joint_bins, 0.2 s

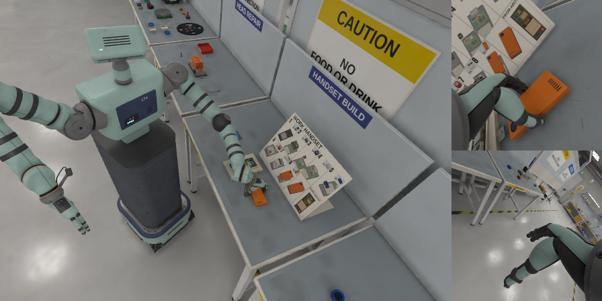R joints 20 147 -51 142 31 -5 98, 308 -413 208, 0 0 -100, 100 0 0, 81, tips 13 -10 103, 18 89 104, 3 90 105. L joints 59 24 -45 56 51 -110 130, 624 232 12, 0 0 -100, -49 -87 0, 56, tips 13 -5 105, 18 -73 106, 4 -73 106. Torso joints 270. Base. Camera 885 -397 1041, -40 52 -75, 73 67 8

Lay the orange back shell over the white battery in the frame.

128 128 128 128 128 128 128 255 128 128 128 128 128 128 128 128 128 128 128 128 128 128 128 128 128 128 123 128 128 128 128 128 128 128 128 128 128 128
